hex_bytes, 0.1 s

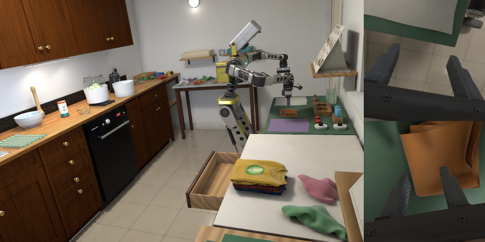R 723 634 1999, 2 100 4, -36 5 -93, 42. L 850 552 2461, -8 98 -19, -92 0 39, 66. Base. Camera 1501, -4 31 95, 99 14 0

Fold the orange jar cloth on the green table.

8027CC8627D47F38009DD800800800800800800666800800800
